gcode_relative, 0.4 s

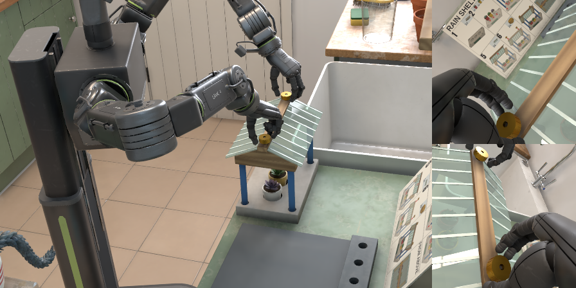R 424 -151 235, 0 0 -100, 83 56 0, 34, tips 13 16 105, 20 63 105, 6 63 105, -8 34 55, -18 33 50. L 493 47 234, -1 0 -100, -81 59 1, 34, tips 13 -16 104, 20 -62 105, 6 -63 105, -8 -34 55, -18 -33 49. Base. Camera 385 -1449 1043, -5 84 -53, 100 0 -8

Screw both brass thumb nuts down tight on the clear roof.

T1 G91 G1 X0.4 Y0.3 Z-0.1 A-0.1 B0.0 C1.2 S34.3
T2 G91 G1 X0.1 Y0.6 Z-0.6 A0.1 B-0.1 C2.8 S33.7
